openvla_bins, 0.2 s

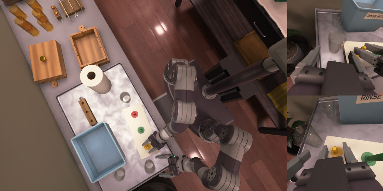R 24 324 1015, -57 61 55, -67 -73 11, 49. L 97 422 979, -82 24 52, -20 -97 14, 94. Base. Camera 1123, 1 -16 -99

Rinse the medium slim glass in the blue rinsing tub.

136 118 116 128 127 122 134 112 133 141 126 130 131 255 128 128 128
